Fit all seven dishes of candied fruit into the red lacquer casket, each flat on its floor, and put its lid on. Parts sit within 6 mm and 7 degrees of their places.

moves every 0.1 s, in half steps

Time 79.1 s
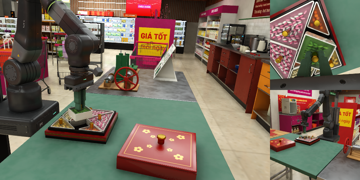C517 R450580438500600500457500410014e399455478

hold
hold
R501498502
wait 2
R499500502
hold
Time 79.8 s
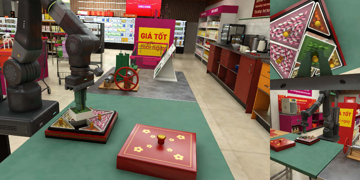C517 R450580439500600500457500410014e400455478

hold
R499506502
R499518502
R499526502
R498528501
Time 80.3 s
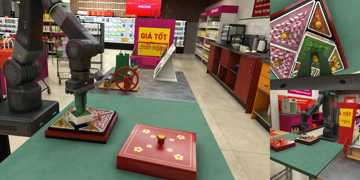C517 R450584439500600500457500410014e402456477

R498530501
R498530501
R500528500
R500526500
R498522501
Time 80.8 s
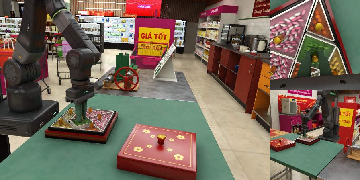C517 R450592439500600500457500410014e409458474

R498514501
R499508502
R499506502500498500523
hold
hold
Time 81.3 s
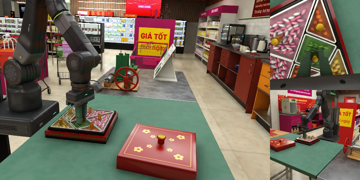C517 R450594439500600500458500409026e411459474

hold
hold
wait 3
R507484496500502500500
R519468491500504500517
R541454483500506500500
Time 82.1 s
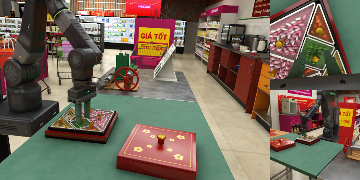C517 R453590437500600500456500410037e410459474

R560450474500508500500
R582464464500510500500
R594486459500512500500
R601498457500514500500
R601498455499514498500
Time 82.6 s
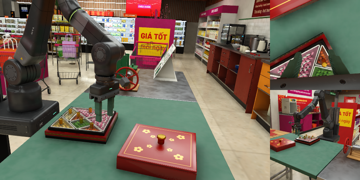C517 R477584427499600500447500415054e419464470

R601498455499514498500
R599498456500512500500
R599500456500512500500
R601500457499514498500
R599498456499514498500
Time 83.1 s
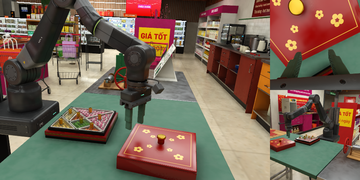C517 R504584415500600500437500423054e437478462

R596498458501512498500
R584498463501512498500
R570498469498510499500
R548496479498506499500
R528498490
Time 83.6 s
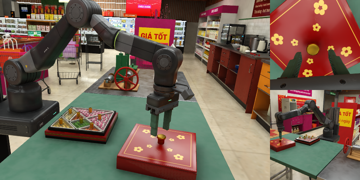C517 R523584407499600500430500428054e451494456

R511498497501502498500
R502498501
hold
hold
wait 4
R499504504
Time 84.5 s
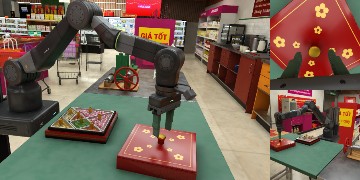C517 R524584406500600500430500429054e451495456

R498514506
R498530506
R499538504
R499532502
R499520502
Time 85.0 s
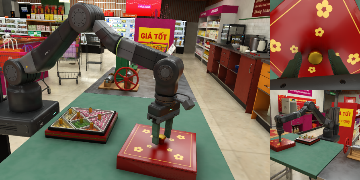C517 R524592407500600500430500429054e453498455

R498510501
hold
hold
R499496502498500499460
R499496502498500499460
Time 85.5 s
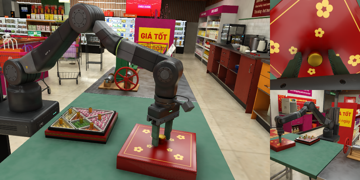C517 R524593407500600500430500429054e453498455

R499498502500500500460
R498498501
R498498501500500500460
R498498501500500500490
R499498502500500500490
R498498501500500500490
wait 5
R497482503
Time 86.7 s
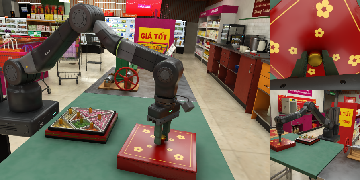C517 R524593407500600500430500429029e454498455

R494464505
R484434510
R471414521498498499500
R450418533498496499500
R431442544500496500500
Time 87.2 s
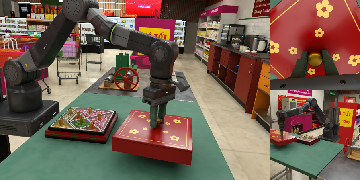C517 R518578411500600499431500428029e445486459

R414468551502496501500
R406486557500494500500
R402496563500494500500
R402496563500494500500
R403496561
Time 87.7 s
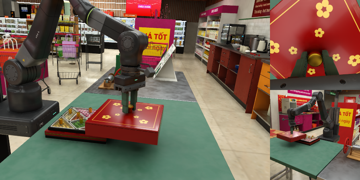C517 R494574425501600499434500424029e426468469

R403496561501496502500
R403496561501494502500
R403496561500494500500
R401498558500494500500
R404498557
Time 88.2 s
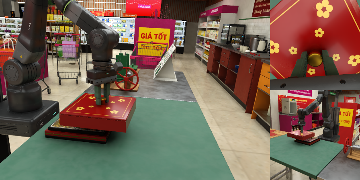C517 R468574441501600499438500421029e406457479

R416496550501496502500
R431496542500496500500
R453498530500496500500
R471498519
R487496509
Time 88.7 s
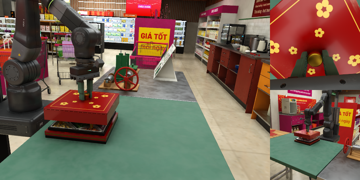C517 R452574451501600500441500419029e393453485

hold
hold
R500498500
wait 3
R500498500
hold
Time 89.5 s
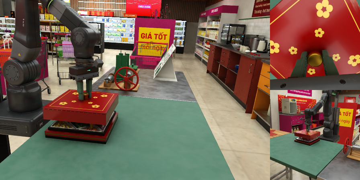C517 R451574451500600500441500420029e392452485

hold
hold
R498508499
R498518499
R500526500
R499528502
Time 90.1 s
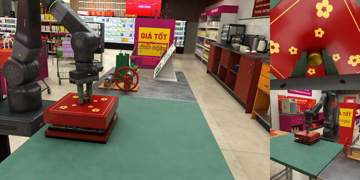C517 R452579451500600500441500420029e396453484

R498526501
R498522501
R500516500
R500514500
R498512499
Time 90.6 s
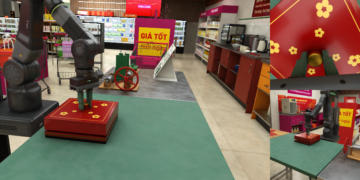C517 R452585451500600500441500420029e401455482

R498510501
R498506501
R499506502500500500525
hold
hold
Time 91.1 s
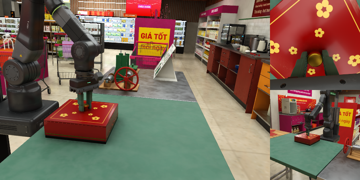C517 R452586451500600500441500420034e403455482

hold
hold
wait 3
R498488499
R498474499500500500540
R498452501500500500540
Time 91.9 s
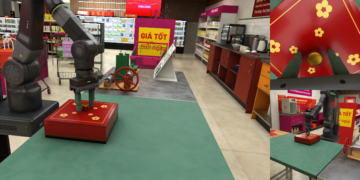C517 R452584451500600500441500420054e401455482

R498432501500500500540
R490418505500500500540
R483416507500500500529
R478428510
R476444512
